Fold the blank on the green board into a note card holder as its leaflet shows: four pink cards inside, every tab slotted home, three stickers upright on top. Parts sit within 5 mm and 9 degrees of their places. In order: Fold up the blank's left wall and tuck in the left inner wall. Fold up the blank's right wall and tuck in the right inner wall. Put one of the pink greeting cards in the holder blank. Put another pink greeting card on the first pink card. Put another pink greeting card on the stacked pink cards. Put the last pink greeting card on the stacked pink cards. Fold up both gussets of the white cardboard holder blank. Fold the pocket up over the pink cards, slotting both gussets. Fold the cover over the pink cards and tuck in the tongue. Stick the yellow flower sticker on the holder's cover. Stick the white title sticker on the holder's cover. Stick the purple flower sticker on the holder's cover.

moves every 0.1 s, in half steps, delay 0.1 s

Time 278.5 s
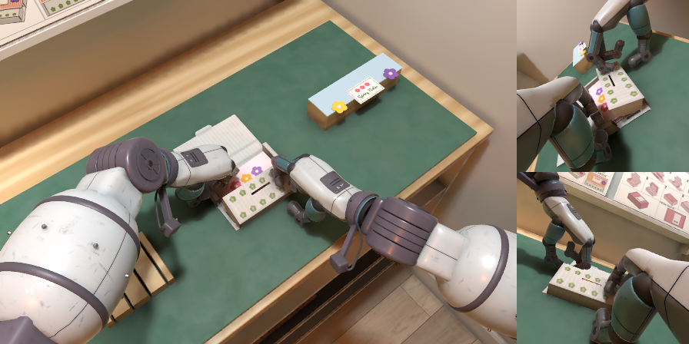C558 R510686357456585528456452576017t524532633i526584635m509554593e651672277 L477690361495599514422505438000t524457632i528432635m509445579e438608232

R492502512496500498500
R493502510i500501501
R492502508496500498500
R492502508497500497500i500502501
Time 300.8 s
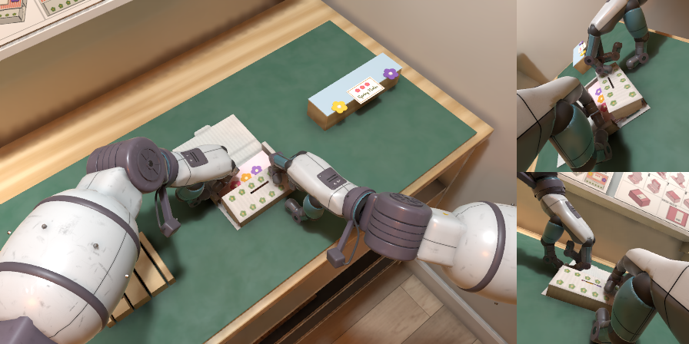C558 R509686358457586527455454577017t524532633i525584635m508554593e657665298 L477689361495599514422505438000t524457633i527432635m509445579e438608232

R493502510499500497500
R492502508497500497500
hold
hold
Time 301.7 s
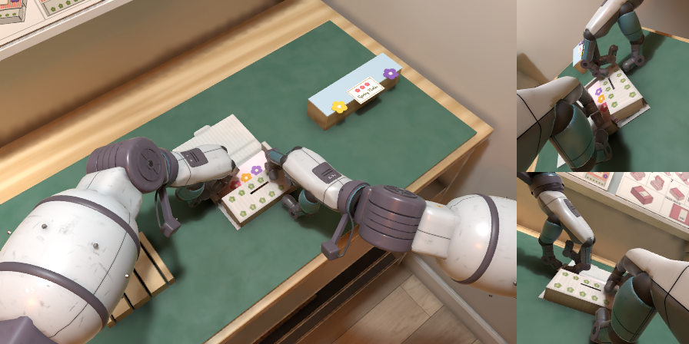C558 R508686360459587525454456577018t524532633i525585635m508554593e655665301 L477689361495599514422505438000t524457633i527432635m509445579e438608232

R499504502492498494500
R497504501492498494500
R497504501492498494500i500499500
R497504501492498494500
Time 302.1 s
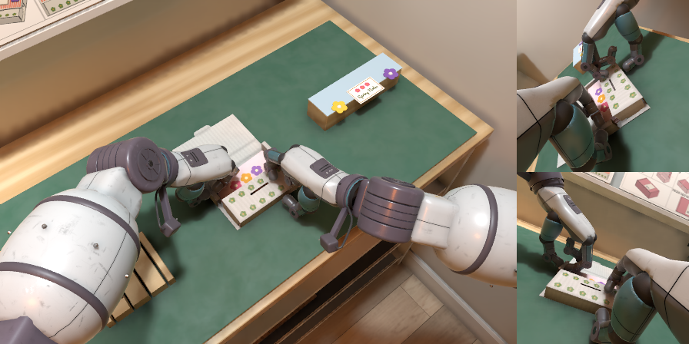C558 R508687360461590521452461579018t524532633i525585635m508554593e655663304 L477689361495599514422505438000t524457633i527432635m509445579e438608232

R497506501492498494500
R497506501492498494500
hold
hold
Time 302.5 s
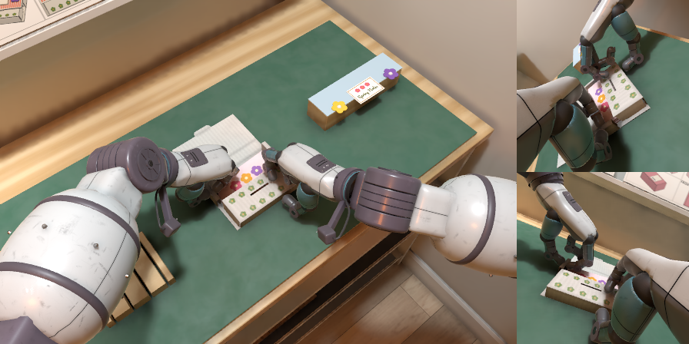C558 R508687360465592515449468580018t524532633i525585635m508554593e653662308 L477689361495599514422505438000t524457633i527432635m509445579e438608232

R495486507497498497500
R490468517493498495500t500499500i500500501e482484540
R474460543485498489500e457474568
R463468564478498481500t500499500i500502500e429464587
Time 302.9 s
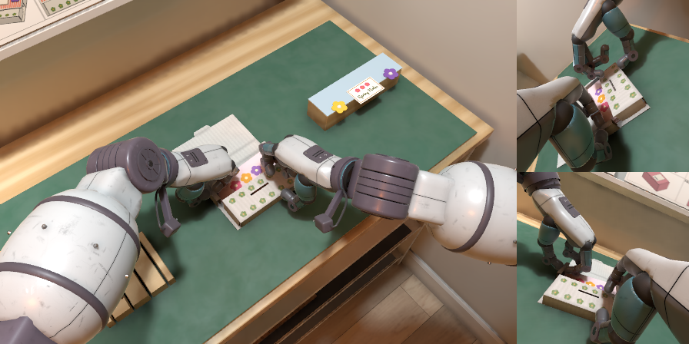C558 R507683362467594511448472581018t524531633i525585636m508554593e652660312 L477689361495599514422505438000t524457633i527432635m509445579e438608232

R451474581471496476500t500498500
R446480588467494475500t500499500
R444484587469492475500t500498500i500502500
R443490580473490477500
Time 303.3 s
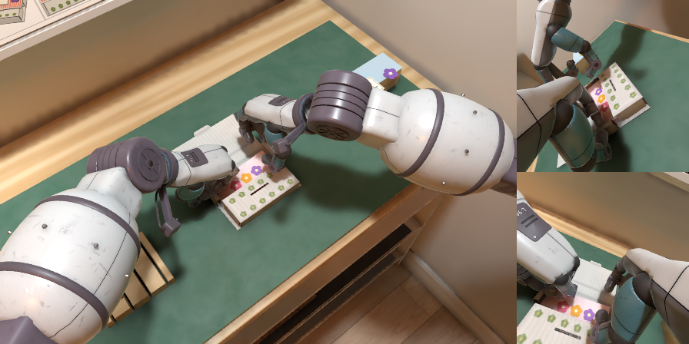C558 R498678376482598493443495582020t524530633i525586636m508554593e633652331 L477689361495599514422505438000t524457633i527432635m509445579e438608232

R439498569480486480500t500497500i500502500
R436508559487484485500t500499500
R434518550491480491500t500497500i499502499
R433526542495478496500t500499500
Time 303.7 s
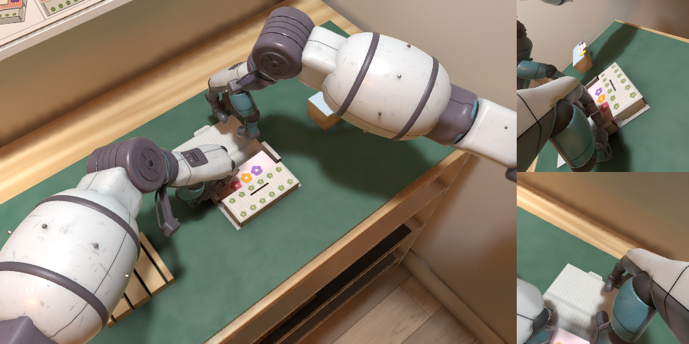C558 R484678391500597475435519573023t524528633i525589636m508554593e610641343 L477689361495599514422505438000t524457633i527432635m509445579e438608232

R433532538499476497500t500497500i499503500
R437532533499478497500
R460520522501486498500
R485508509
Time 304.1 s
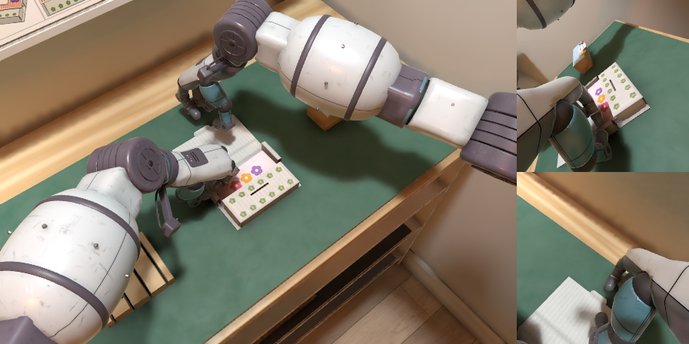C558 R471683399508596472424524560028t524525633i524592635m508554593e590632346 L477689361495599514422505438000t524457633i527432635m509445579e438608232

hold
hold
R499508502498500505500 L502502501496500505500
R497514501491498509500 L504494502491500509500
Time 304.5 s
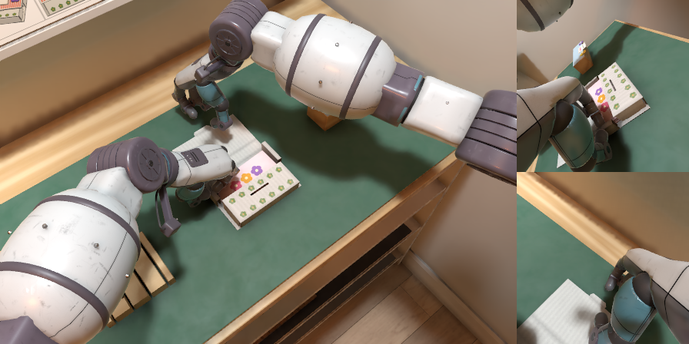C558 R470684399507596473423523560028t524525633i524592635m508554593e588630346 L477689361495599514422505438000t524457633i527432635m509445579e438608232

R499516502489498510500 L505484504491500511500
R499512502489498510500 L507476505492500512500
R501514498489498510500 L507476503490500513500
R501516498491498511500 L505480502490500513500
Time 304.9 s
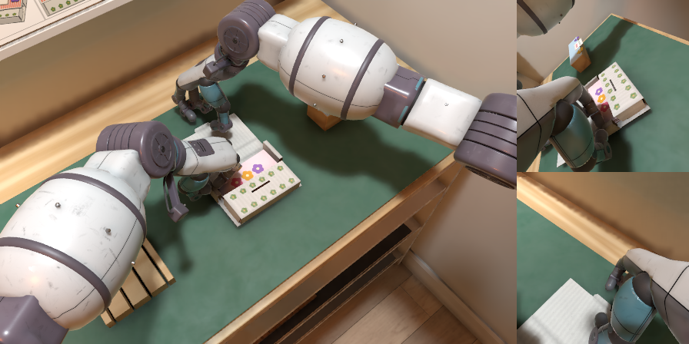C558 R470686399501594465420521557028t524525633i524592635m508554593e588632345 L477686361487599508422495438000t524456633i527432636m509445579e437603236

R500516500491498509500 L505480504491500511500
R499516497490498509500 L505482504491500509500e498472523
R505510489 L503488503
R514508482
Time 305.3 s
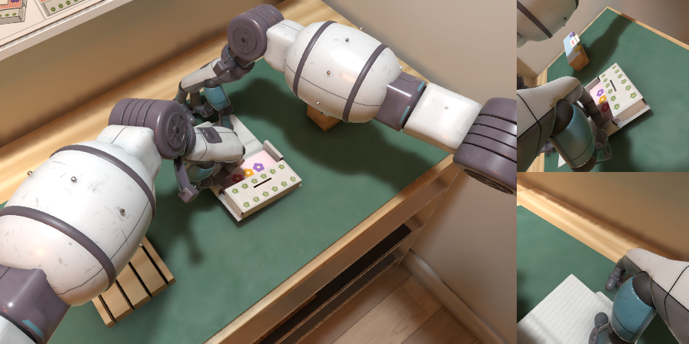C558 R469689399495591459418520554028t524525633i524592635m508554593e588633344 L478681362479598502423485438000t525456633i527432636m509445579e437597242

R519506478e532516497
R517504477 L498500499
R512502483504500495500 L496512498504500495500
R504500491508500488500t500499501 L495526496509500489500
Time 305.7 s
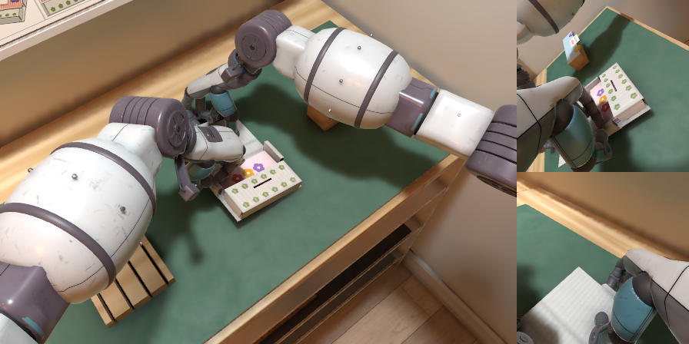C558 R473689395495591459418520554028t524525633i524593636m508554593e594636343 L478681361480598502423485439000t525456633i527432636m509445579e437596242

R498496495511500485500t500498501i500498499 L492532494511500485500
R495490496513500486500 L492532494511500485500
R499492497511500485500t501500500 L493532495513500486500
R501490498513500486500t500501500 L493530495512500488500
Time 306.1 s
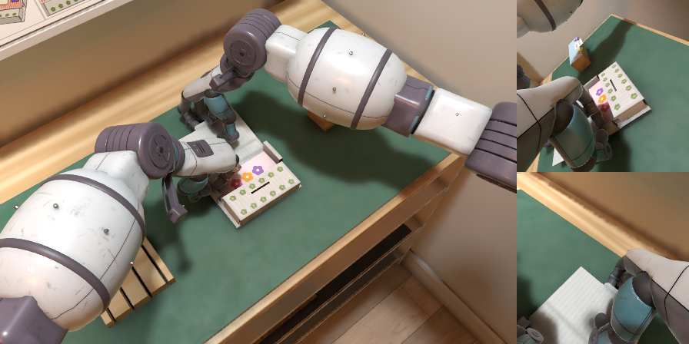C558 R473688394505594467421524556029t524524634i524592635m508554592e593635344 L477688361490599510422498438000t525456633i527432636m509445579e437603236

R505480493514500498500m500500501 L495520496508500492500
R509470489518498508500
R515468487520500515500
R514462484522500519500
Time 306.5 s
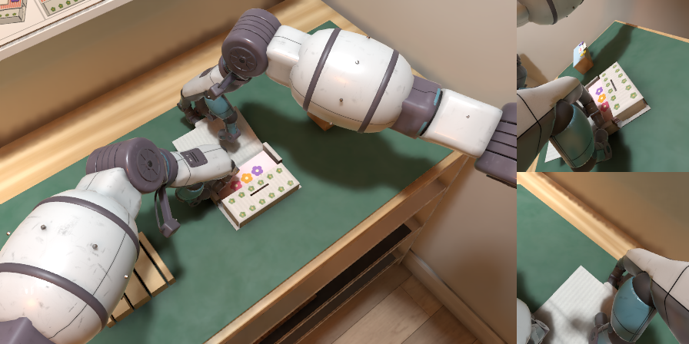C558 R474683392504598479421516558028t524525634i524592635m508554593e597636345 L476689361495599515422506438000t524456633i527431635m509445579e438608232

R516462479522500519500
R517462477520500515500i500498500
R515472480512500512500
R511480485509498509500i500498499
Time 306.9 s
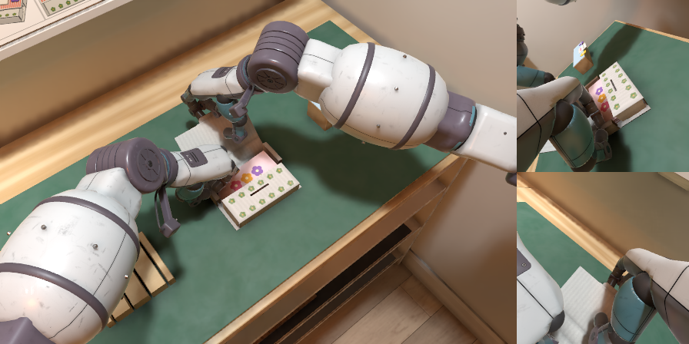C558 R478675388492600494420497560028t524525634i525591635m508554593e610641342 L476689361495599515422506438000t524456633i527431635m509445579e438608232

R510486487508498506500i500499499
R509490491506502507500t500502500
R498502504497514503500t500503499i500498500m500500499
R486514518487528501500t501505499i501495499m500500497e469504491
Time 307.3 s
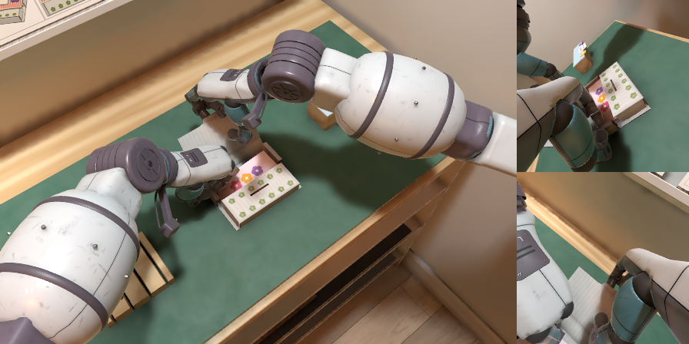C558 R480672386487599499421490561027t524526634i525591635m508554593e616644341 L476689361495599515422506438000t524456633i527431635m509445579e438608232

R478522525481534498500t501508498i501492498m500499496
R480524526481532498500t501512497i502488496m500500496
R487516514490520498500t500508498i501492498m500500496
Rt499495502i499505503m500500503
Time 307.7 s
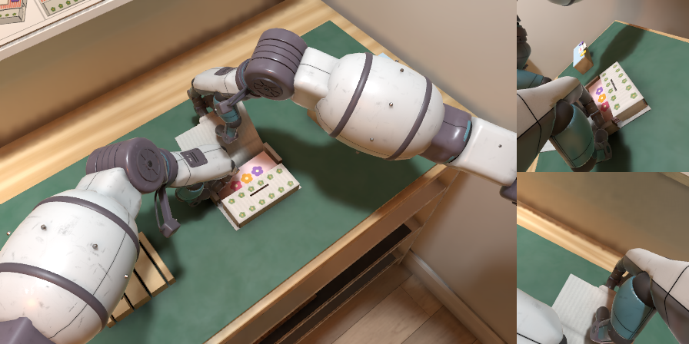C558 R476677390486598489437500577012t525536631i526581632m508554589e608645338 L476689361495599515422506438000t524456633i527431635m509445579e438608232

R499500502i498508504m500500504
R499500502500500500500i498509503m500501506
Ri499505501m500501502
hold
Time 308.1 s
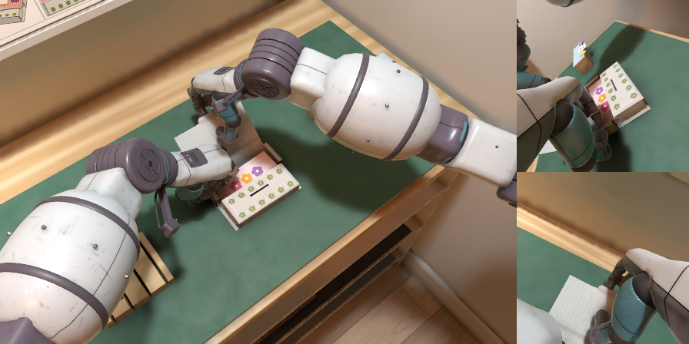C558 R476676391487599489438500578022t524529634i525589636m508554593e607645338 L476689361495599515422506438000t524456633i527431635m509445579e438608232

Ri500501500
Ri500499500
Ri500498499
hold
Ri500497499
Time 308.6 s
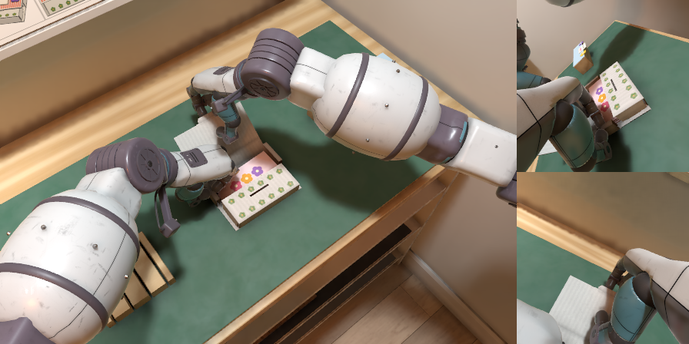C558 R476676391487599489438500578024t524529634i524591636m508555593e606645338 L476689361495599515422506438000t524456633i527431635m509445579e438608232

R499502502i500499499
R499508506500500504500t500502499
R497518512503502508500i501497499m500500499 Lt502488494i502512494
R498524514502504510500t501506498i501493498m500499496
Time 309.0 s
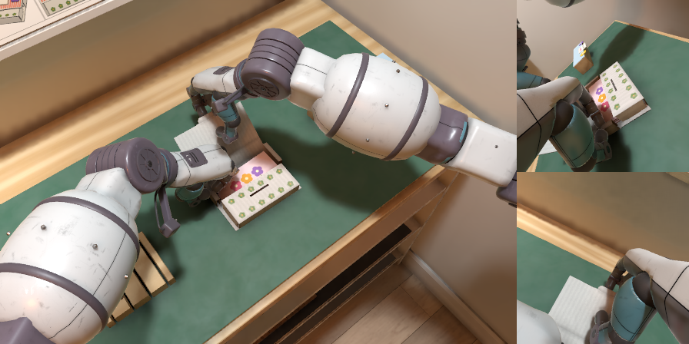C558 R475677391485598489438499578023t524529634i525589635m508555593e607645338 L476689361495599515422506438000t524456633i527431635m509445579e438608232

R496522514501504512500t501510497i502489496
R495516511505502509500t501511497i502489496m500500496
R497508507506500507500m500500496
R496502505505500504500t500508498i501492498m500500496
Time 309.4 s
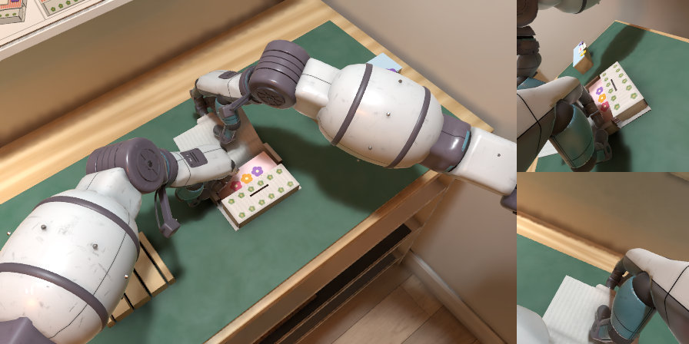C558 R475681394479597492440493580010t525537631i526580632m508554589e608648335 L476689361495599515422506438000t524457633i527432635m509445579e438608232

R498504505505500504500t500507499m500500496
R498504505507500505500i501493499m500500496
R498506504507500505500t500503501i501495500m500500496
R499504502507500505500t499500502i500497500m500500496
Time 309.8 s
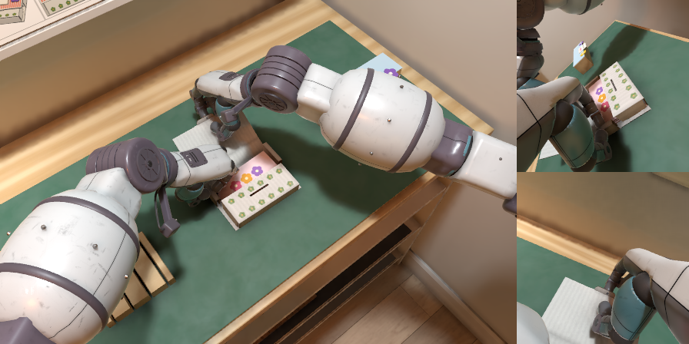C558 R474681395475597495440489579003t525543630i527577633m508554584e610648334 L476689361495599515422506438000t524457633i527432635m509445579e438608232

R499506502507500505500t499499502i500498500m500500497
R497508503505500504500t499497502i500499499m500501498
R497510503i500500499m500501500
R497510503502500501500t499496502i500500499m500501502
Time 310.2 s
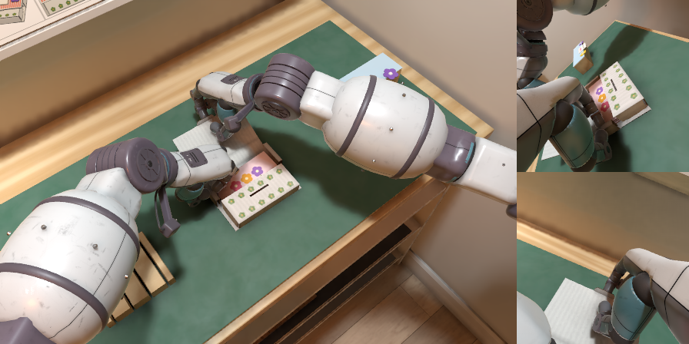C558 R474682395473596499440484579003t525543630i526578635m508554580e611650333 L476689361495599515422506438000t524457633i527432635m509445579e438608232

R497510501502500501500m500500504
R497512501m500499505
R498514504498500499500t500497502i500499500m500499505
R498516504496500498500m500500505
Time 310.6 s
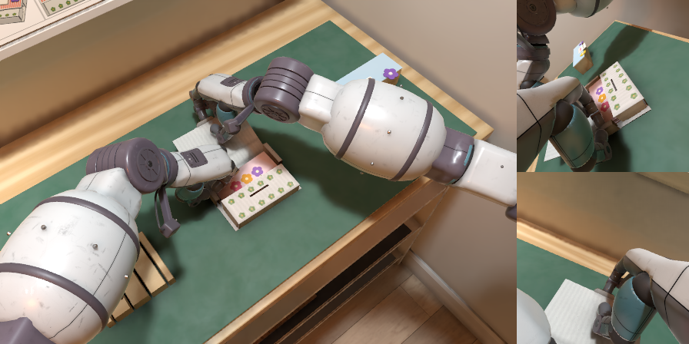C558 R473684396472596500440483579006t524541631i526580635m508555583e610650332 L476689361495599515422506438000t524457633i527432635m509445579e438608232

R497514503497500497500t500497502m500500504
R497514501495500496500i500499499m500500503
R498514499495500496500m500500502
R500516500495500496500m500500502
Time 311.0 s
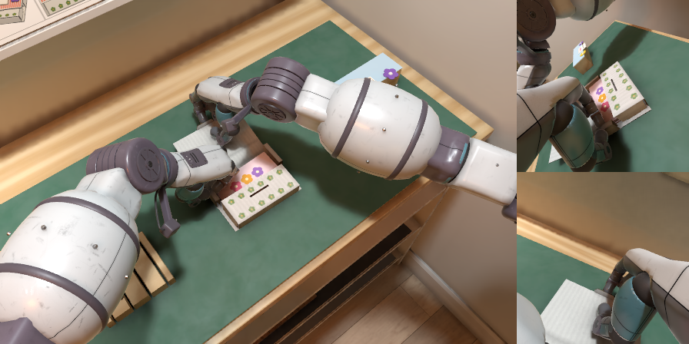C558 R473686396474597497440487579007t525540632i526581636m508554589e609650333 L476689360495599515422506438000t524457633i527432635m509445579e438608232

R501516498495500496500
R501514498495500498500
R501514498495500498500
R501512498495500496500
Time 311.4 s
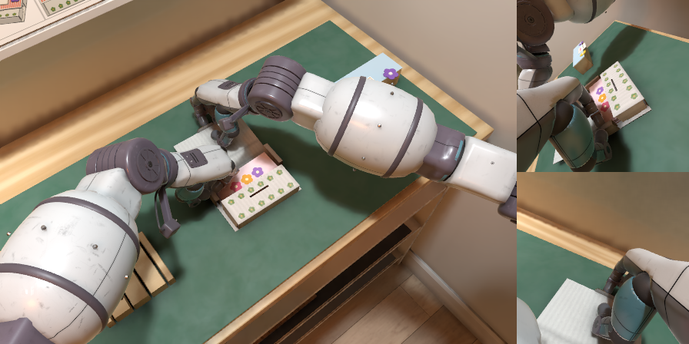C558 R473689396477597493440491579008t525540632i526582636m508554591e607649333 L476689360495599515422506438000t524457632i527432635m509445579e438608232

R501510498495500496500m500500501
R502508496500500500500t499497501
R502504495505500504500m500500501
R505502493502500501500m500500502 L500512500
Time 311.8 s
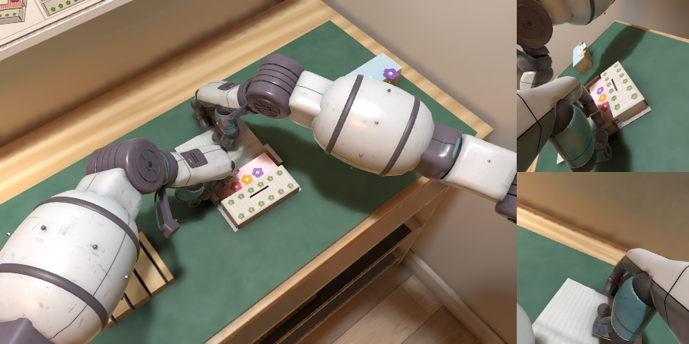C558 R473690396479597491440494580008t525539632i526582636m508554591e606649333 L476689360495599515422506438000t524457632i527432635m509445579e438608232

R505502493495500496500t500498501
R502504495489500491500
R502506495485498489500i501495498
R500504496487498490500i501493498
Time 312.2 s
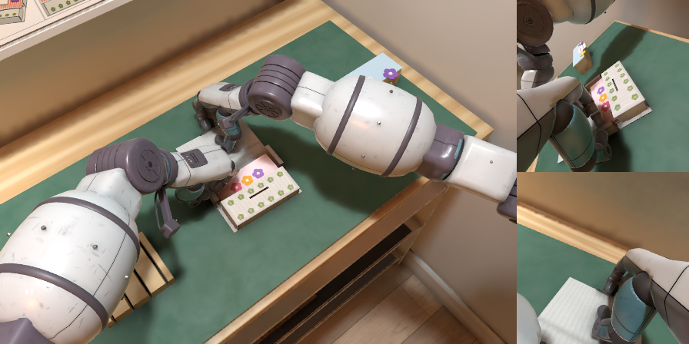C558 R475691394481597488440498580012t524537633i525584637m508554593e606648334 L476690360495599515422506438000t524457632i527432635m509445579e438608232

R500506496489500491500i501492497
R500504496490500493500i502491497
R500504496493500495500t500498500i501494497
R498496495502500501500t500501499m500500499e507500505
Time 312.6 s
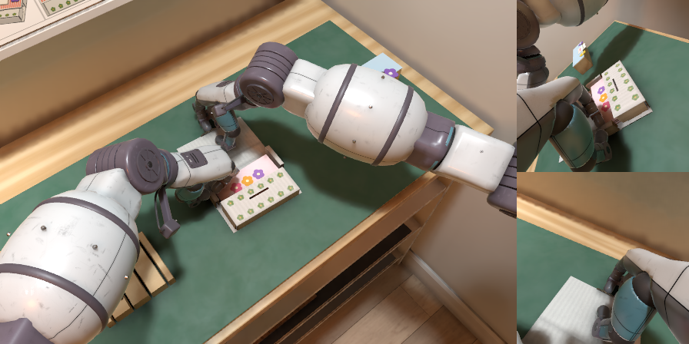C558 R475691394487597480440508580013t524537633i525585636m508554593e603646336 L476690360495599515422506438000t524457632i527432635m509445579e438608232

R498486495508498506500t500503499i501493497m500499496
R496474498508498506500t500505498i501492497
R494464504t500497501i500498500m500500501
R489462510496500498500t500496501i500499500m500501503
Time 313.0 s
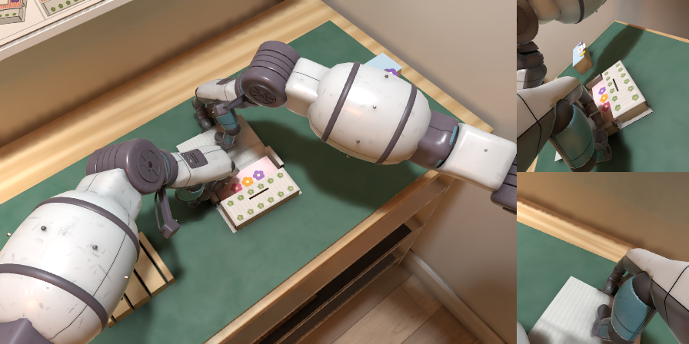C558 R475687394485597483440504580009t524539632i526582635m508553590e604646337 L477690360495599515422506438000t524457632i527432635m509445579e437608232

R484466517492500494500t500494501i500503501
R482478521491500491500i500502500
R485494520489500491500
R490502513
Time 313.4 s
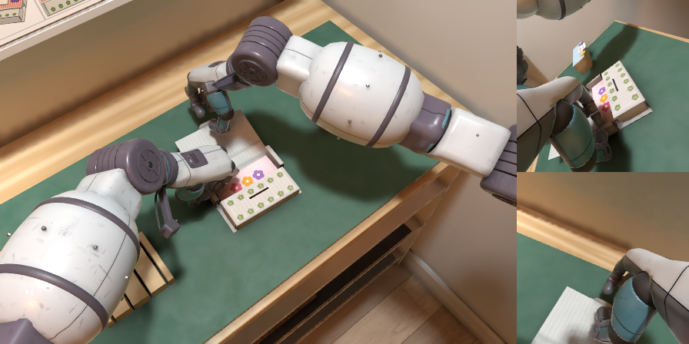C558 R472680397488597479440509580014t524534633i526583635m508554593e599641340 L476690360495599515422505438000t524457632i527432635m509445579e438608232

hold
hold
R509518500505506504500t500499500i499501500
R515534500512510508500t500498500i499502500
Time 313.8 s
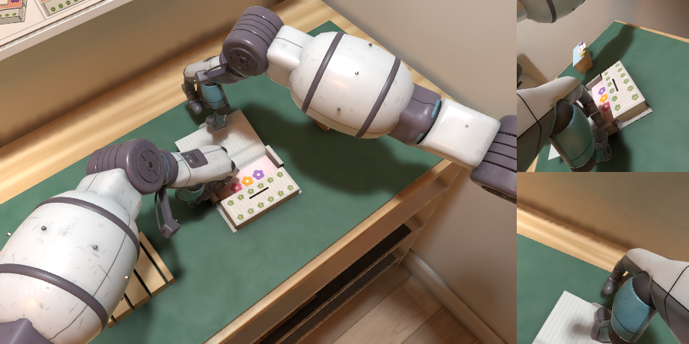C558 R471680398490597476440513579015t524533633i526583635m508554593e595639341 L476690360495599515422505438000t524457632i527432635m509445579e438608232

R515540496515508511500i500502500
R508534492517502512500i500502500
R506532492514500508500t500498501
R503528493512500508500t500500501i499500500
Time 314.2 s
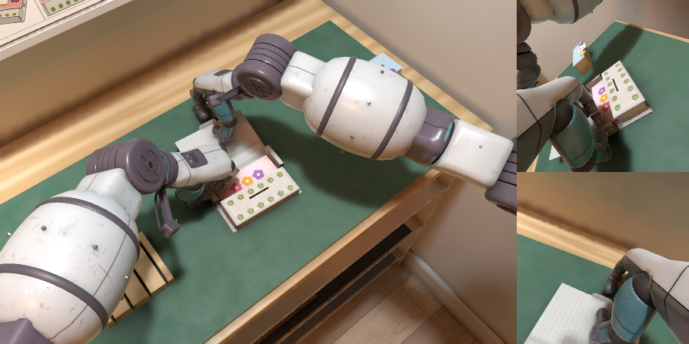C558 R473687398482597486444501583018t524532633i526585635m508554593e603646336 L476690360495599515422506438000t524457632i527432635m509445579e438608232

R502516495i500499500
R505512493t500502500i500498500
R505504493501500503500
R505504493503500503500t501505498i501495498m500500498
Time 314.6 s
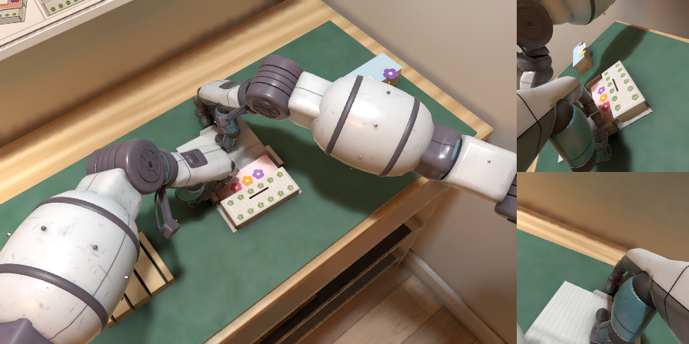C558 R474690397479597492444495583017t524532633i525585635m508554593e606649334 L476690360495599515422506438000t524457632i527432635m509445579e438608232

Rt501504499i501496499m500499496
Rt500503499
Rt500502500i500497499m500500496
Rt500502499i500496499m500500497
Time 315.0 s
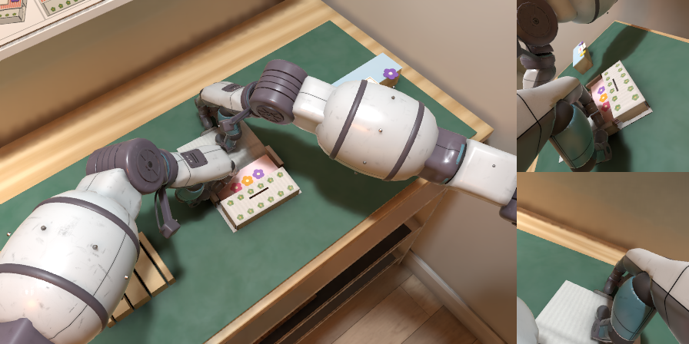C558 R475690396477597493444493583012t525536632i526582634m508554590e608650333 L476690360495599515422506438000t524457632i527432635m509445579e438608232

Rt500502499m500500496
Rt500497501i500501501m500500505
hold
Ri499502502m500501506
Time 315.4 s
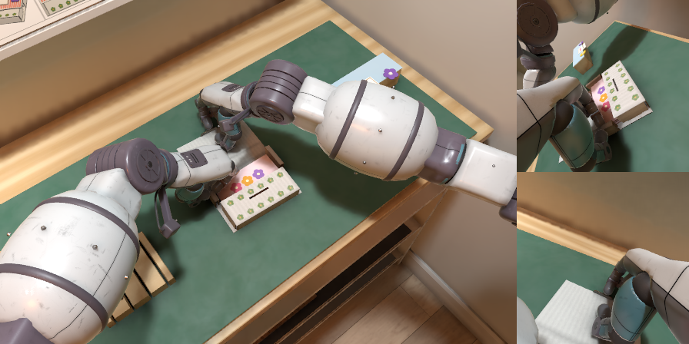C558 R475690396477597493444493583009t525538632i526581634m508554587e608650333 L476690360495599515422506438000t524457632i527432635m509445579e438608232

Ri500501501
hold
hold
hold
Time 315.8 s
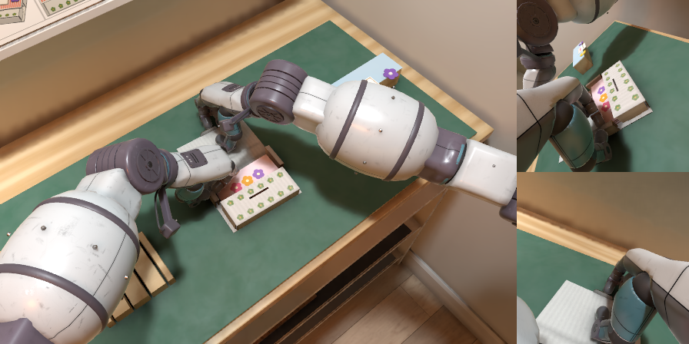C558 R475690396477597493444493583014t525535633i526583636m508554593e608650333 L476690360495599515422506438000t524457632i527432635m509445579e438608232

hold
R500504500507500503500
R501506498514500508500t500502500i500497499
R502504496514500508500t500503499i500496498m500500498
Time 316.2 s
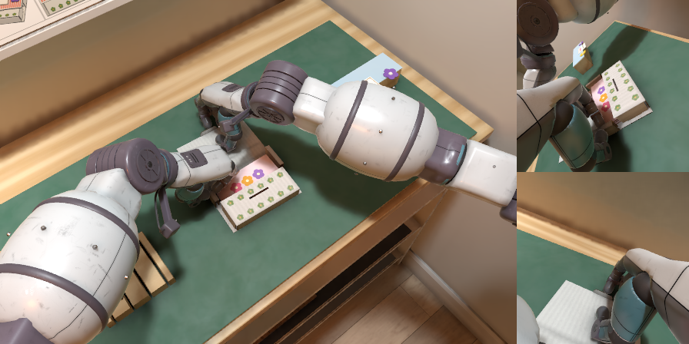C558 R475690396476597495444491582014t525535633i526584636m508555593e609650332 L476690360495599515422506438000t524457632i527432635m509445579e438608232

R503504497510500507500m500500497
R503506497m500500496e514504498
Rt500502500i501496499
R501506498495500498500m500500497
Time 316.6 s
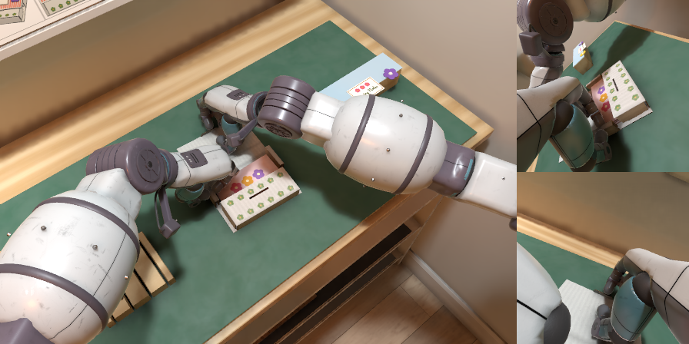C558 R475690395472596502445482581011t525538632i526582635m508555590e612653330 L476690360495599515422506438000t524457632i527432635m509445579e438608232

R501508498488500492500t500502500i501495499
R498508499483500488500t499502500m500500498
R498506499483500488500t499500501i500498500
R498506499488500492500i500498500
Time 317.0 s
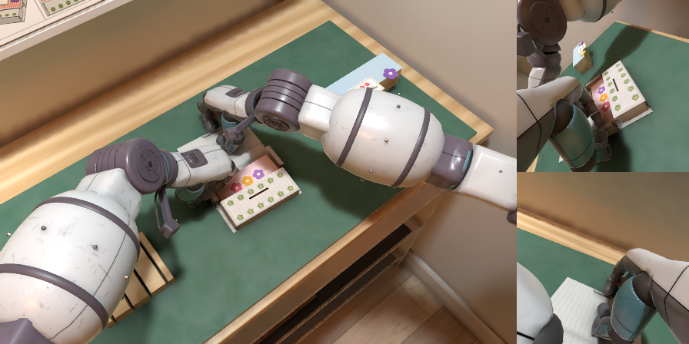C558 R476691395476597495444491583007t525540632i526579634m508555587e610651332 L476690360495599515422506438000t524457632i527432635m509445579e438608232

Rt500501501i500498500
Rt500502500i500497500
Rt500503499i500496499
Rt500503499i500496499m500500499
